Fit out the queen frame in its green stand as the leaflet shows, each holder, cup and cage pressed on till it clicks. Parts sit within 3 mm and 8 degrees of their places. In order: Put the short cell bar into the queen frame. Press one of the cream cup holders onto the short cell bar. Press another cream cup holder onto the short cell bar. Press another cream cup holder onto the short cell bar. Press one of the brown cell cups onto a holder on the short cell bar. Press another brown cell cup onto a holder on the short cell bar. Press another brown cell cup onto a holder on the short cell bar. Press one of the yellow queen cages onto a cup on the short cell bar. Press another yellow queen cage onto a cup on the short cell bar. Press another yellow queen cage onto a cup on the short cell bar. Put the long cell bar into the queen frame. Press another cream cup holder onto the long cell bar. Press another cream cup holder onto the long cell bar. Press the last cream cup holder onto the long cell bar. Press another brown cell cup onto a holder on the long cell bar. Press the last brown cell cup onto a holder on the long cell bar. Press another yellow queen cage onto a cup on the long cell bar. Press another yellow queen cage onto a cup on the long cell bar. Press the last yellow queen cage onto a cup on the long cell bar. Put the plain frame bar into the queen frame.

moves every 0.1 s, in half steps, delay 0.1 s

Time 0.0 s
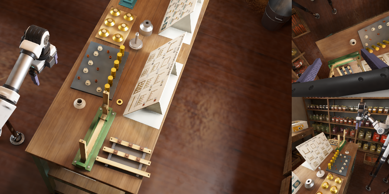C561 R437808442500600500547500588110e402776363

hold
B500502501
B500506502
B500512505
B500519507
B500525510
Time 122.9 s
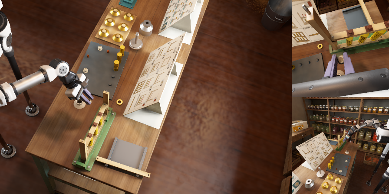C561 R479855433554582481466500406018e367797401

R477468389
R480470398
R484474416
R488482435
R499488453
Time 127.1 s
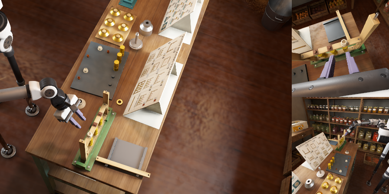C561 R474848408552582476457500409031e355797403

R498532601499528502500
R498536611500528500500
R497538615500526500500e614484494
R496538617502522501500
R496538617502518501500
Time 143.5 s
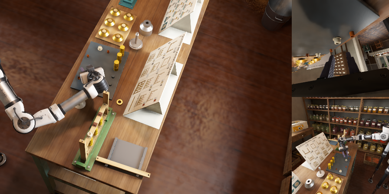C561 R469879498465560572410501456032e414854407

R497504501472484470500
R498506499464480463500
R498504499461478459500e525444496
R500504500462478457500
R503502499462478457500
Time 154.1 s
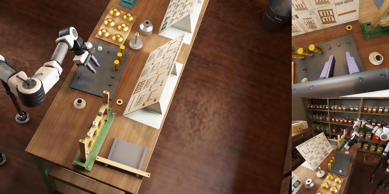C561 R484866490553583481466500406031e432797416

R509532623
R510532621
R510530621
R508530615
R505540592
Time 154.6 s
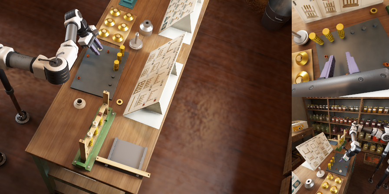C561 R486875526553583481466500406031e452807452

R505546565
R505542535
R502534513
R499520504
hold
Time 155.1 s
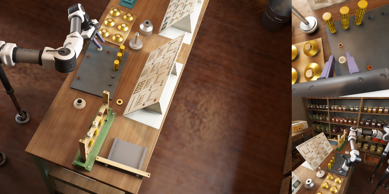C561 R487885538553583481466500406031e454813463

hold
hold
R501514498
R501526496
R501528496
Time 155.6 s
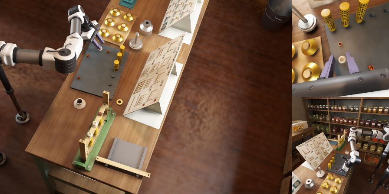C561 R487888538553583481466500406031e454814462

R501518498
R500508500
hold
hold
R500500500500500500478
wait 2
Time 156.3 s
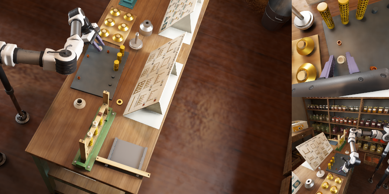C561 R487891538553583481466500406031e454816463

hold
hold
hold
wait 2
R499476497
R499454491
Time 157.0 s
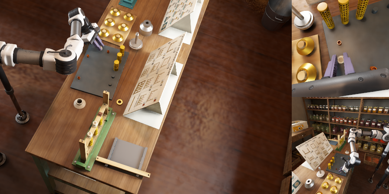C561 R487890538553583481466500406018e454816463

R499444466
R497450435e485460432
R497456404e475458407
R494460386499500502500e462460388
R493460377e449462381
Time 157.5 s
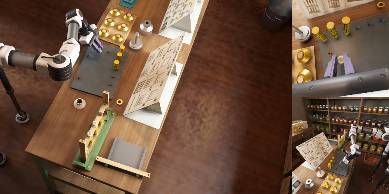C561 R486877522553583481466501406018e451807449

R494458375e438460384
R494460375
R494460375
R496460374
R496460376
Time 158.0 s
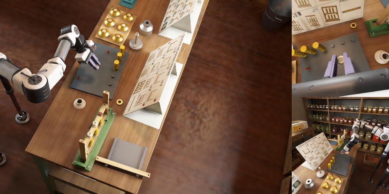C561 R485865485553583481466500406018e428796412

R494460375
R494460375
R494460375
R495460378
R495462389
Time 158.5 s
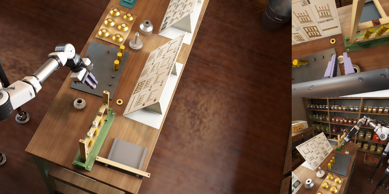C561 R483854452553583481466500406018e398791393

R495468401
R497476423e436492484
R498482442
R502486450
R510488451
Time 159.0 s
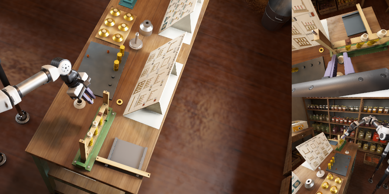C561 R483848434553583481466500406018e383790388

R531496453
R548504457
R548512470
R536514482
R517508493
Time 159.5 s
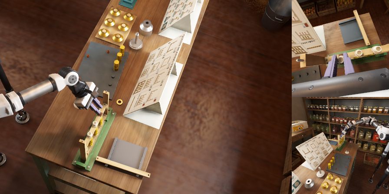C561 R493849423553583481466500406018e385793388

R505502497
hold
hold
R501508498
R503514499
R503516499
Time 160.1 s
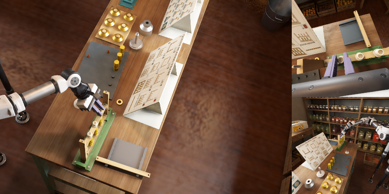C561 R494851423553583481466500406018e386794388

R500514500
R500516500
R500518500
R500522500
R500526500
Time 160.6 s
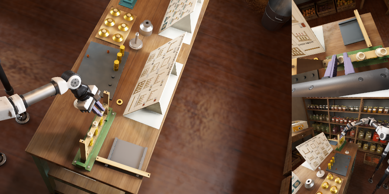C561 R494853423554582481466500406018e386796387

R500524500
hold
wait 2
R501510498
R501502498501500503510
R503500499
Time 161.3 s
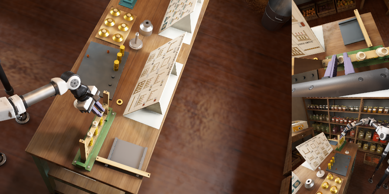C561 R494854423554582481466501406018e386796387

R500500500
hold
hold
hold
R497498501
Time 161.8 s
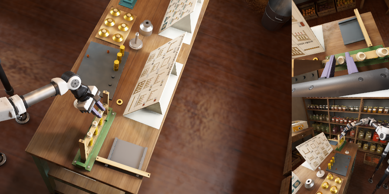C561 R494854423554582481466500406028e386796387

R483486507
R466474514
R452468522
R451470528500500500497
R464484530
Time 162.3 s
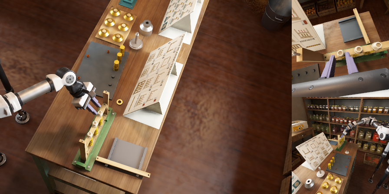C561 R487849425554582481466500406028e381793387

R479502531
R485520544
R483530557e528496505
R476540576
R472548590
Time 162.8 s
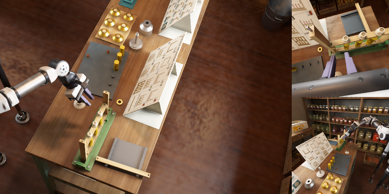C561 R480852438554582481466500406025e385791388

R473546586
R478538571
R483528551
R487522540499500502500
R486524546
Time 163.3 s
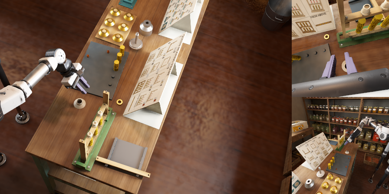C561 R474861456554582481466500406025e397794391

R482530559
R476540578
R472546590e595528551
R474544584e589524555
R479536569502500501500
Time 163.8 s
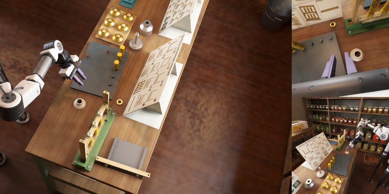C561 R468870473553583481466500406025e415799400

R483526549
R488522534
R491532527
R494544525
R496542518
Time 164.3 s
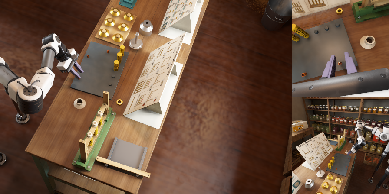C561 R464878486553583481466500406025e428805410

R497532508
R498518499
R500508500
hold
hold
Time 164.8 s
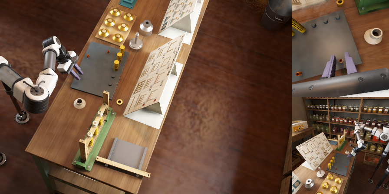C561 R463886488553583481466500406025e432810413

hold
R499512504
R498526506
R499526504499500497500
R499520502
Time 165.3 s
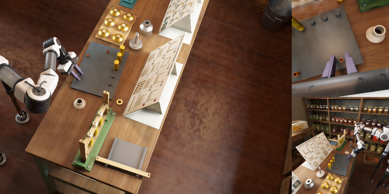C561 R463890489553583481466500406025e433813414

R500510500500500500500
hold
hold
R500500500500500500475
hold
hold
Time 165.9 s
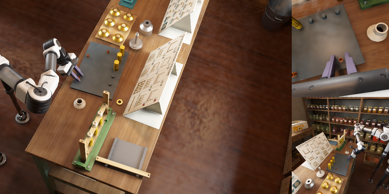C561 R463891489553583481466500406025e433814414

hold
hold
hold
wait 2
R501476498
R501454496e491464490
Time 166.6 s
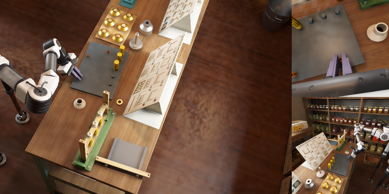C561 R463889489553583481466500406011e433813414

R501448485
R503458473
R504470463
R504478457
R507472437
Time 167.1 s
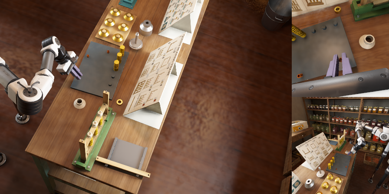C561 R464880483553583481466500406011e427805409

R511460413
R511452394
R511450386
R512450384e364454454
R512450384
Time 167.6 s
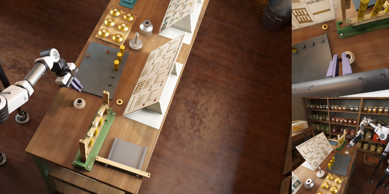C561 R467867454553583481466500406011e393793390

R512448384
R512448384e388500481
R512448384e402522484
R512450384e418518491
R511454394
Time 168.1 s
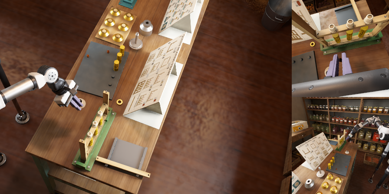C561 R470854427553582481466501406011e369791386

R508460408
R507470430
R507476448
R510482457
R517488457
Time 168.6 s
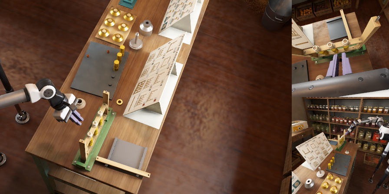C561 R473845405553582481466500406011e357792386

R537496460
R553506463
R549512472
R533510484498500499500
R517506493
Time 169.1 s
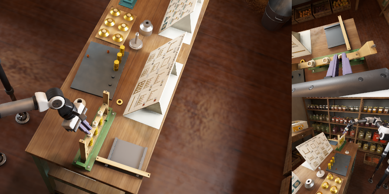C561 R484846397553582481466500406011e365794385

hold
hold
hold
R500508500
R502516501
R502518501
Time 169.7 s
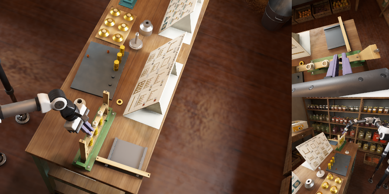C561 R484848397554582481466500406011e366795385

R500516500
R499514502
R500514500
R500516500
R498518499
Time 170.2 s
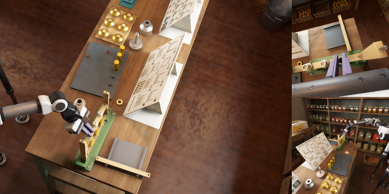C561 R485851397554582481466500406011e366797384

hold
hold
hold
R500508500
R500502500501500503515
R503500499
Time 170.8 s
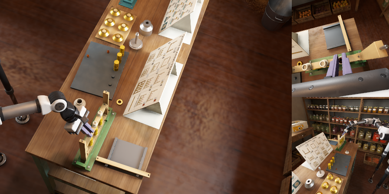C561 R484851397554582481466500406011e366797384

R500500500
hold
hold
hold
R497498501
R483486507
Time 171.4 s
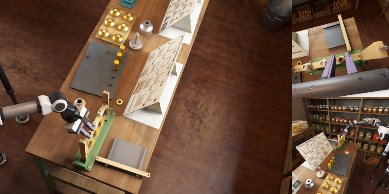C561 R484852397554582481466500406026e366797384

R466472514
R455466527
R454472543
R469492568
R488514591
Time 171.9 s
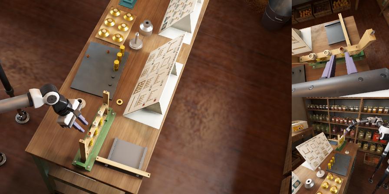C561 R475845405554582481466500406026e359792386

R497530609
R500534618e568486504
R499534622
R501534623
R501536623
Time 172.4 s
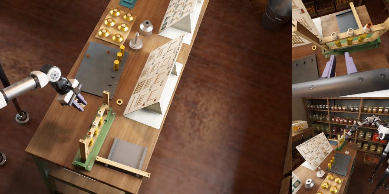C561 R473853434554582481466500406026e378789387

R501534623
R499534622
R499534622e628508552
R499534622e628510565
R499534622e625514578
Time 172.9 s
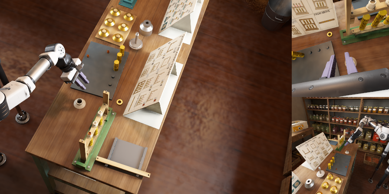C561 R473862467554582481466500406026e411792400

R499534622
R499534622
R499534622
R499534622
R499534622
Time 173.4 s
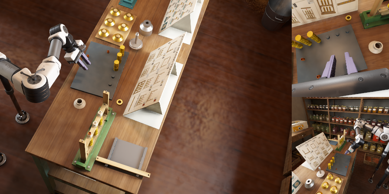C561 R472870496553582480466500406026e436797421

R499534616
R498542592503500499500
R497548564
R499544534
R500534513
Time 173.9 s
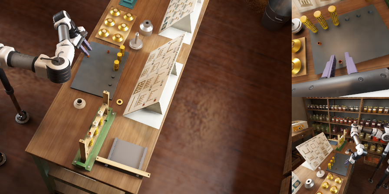C561 R472882523553582481466500406026e451809449

R501518503500498500500
R499506502
hold
hold
R501500498
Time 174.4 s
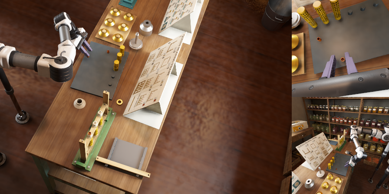C561 R472886524553582481466500406026e451811450

hold
hold
hold
R501514498
R500526494
R499526496499500502500
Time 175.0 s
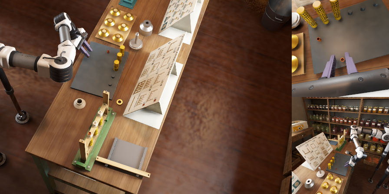C561 R472887524553582481467500406026e451812449

R499518497
R500510500
hold
hold
R500500500500500500475
hold
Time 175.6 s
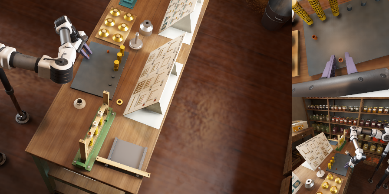C561 R472891523553583481467500406026e451813450

hold
hold
hold
hold
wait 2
R501476498e498478499
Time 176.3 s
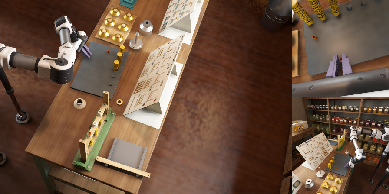C561 R472891523553583481467500406010e451813450

R501452492
R501444466
R503448436
R505454405
R505456386
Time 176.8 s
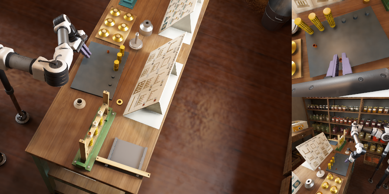C561 R473878511553583481467500406010e445803435

R506456377
R506456377
R506456377
R506456375
R506458375
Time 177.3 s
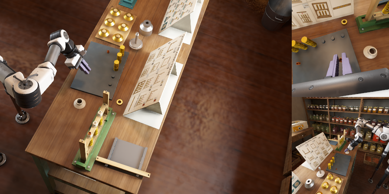C561 R474867481553583481467500406010e426795411

R506458377e375470428
R506456377e374472442
R506456377
R506456375
R508458378
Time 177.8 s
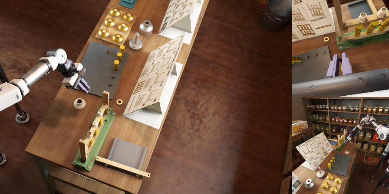C561 R476854445553583481467500406010e387787390

R506460388
R503466404
R502474425
R502482444
R508484452
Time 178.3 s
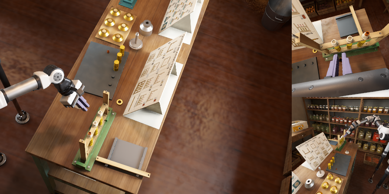C561 R477846422553583481467500406010e369788387

R516488453498502499500
R535496453
R552504459
R548510470
R533512484
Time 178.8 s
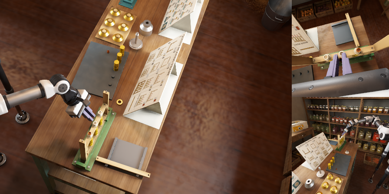C561 R487846411553583481466500406010e373790387

R517508493
hold
hold
hold
R501508498
R501518498
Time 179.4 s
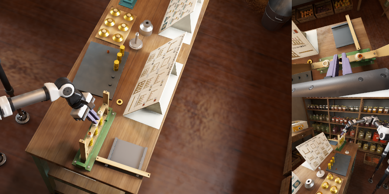C561 R489847410553582480466500406010e375791386

R501520498
R500516500e500500500
R500514500
R500514500
R500518500
